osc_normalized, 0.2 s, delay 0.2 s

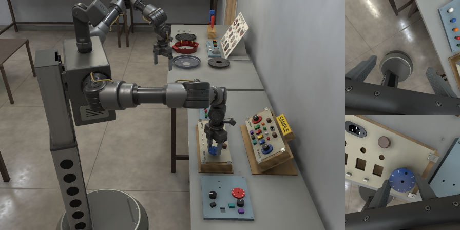R 559 -310 89, 0 0 -100, 28 -96 1, 54. L 481 283 268, 0 0 -100, 47 -88 0, 110. Camera 1 -1415 1069, 25 80 -54, 95 -30 0

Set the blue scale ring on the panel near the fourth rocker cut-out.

[-0.002, -0.005, -0.021, 0.000, 0.000, 0.000, 0.05, 0.000, 0.000, 0.000, 0.000, 0.000, 0.000, -1.00]
